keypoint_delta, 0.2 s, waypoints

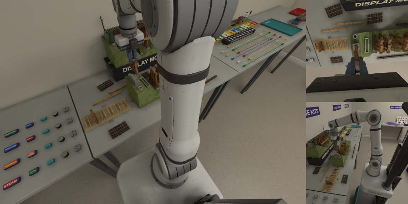R -96 379 530, -1 100 0, 84 0 54, 11. Base. Head -27 53. Camera 676, 0 80 60, 100 0 0

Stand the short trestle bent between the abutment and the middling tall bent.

R529527520505500503497500498
